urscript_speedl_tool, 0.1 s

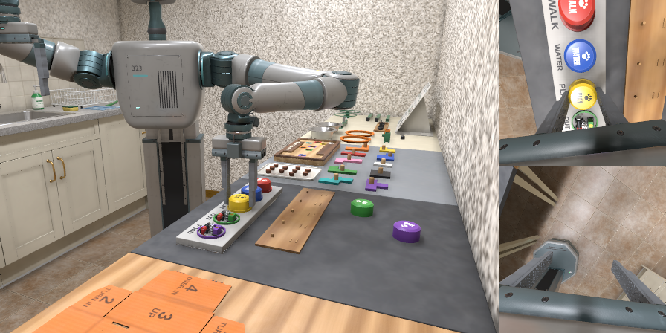R -601 72 974, 0 100 0, -100 0 0, 128. L -27 346 901, 0 100 -1, 95 -1 -31, 56. Base. Camera 387, 0 27 96, 100 0 0

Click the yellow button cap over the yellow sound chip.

speedl(in_tool([-0.004, -0.001, -0.002, 0.00, 0.00, 0.00]), a=5) # right
rq_move(0) # right
speedl(in_tool([0.003, 0.000, 0.019, 0.00, 0.00, 0.00]), a=5) # left
rq_move(163) # left
set_base([0.000, 0.000, 0.00])
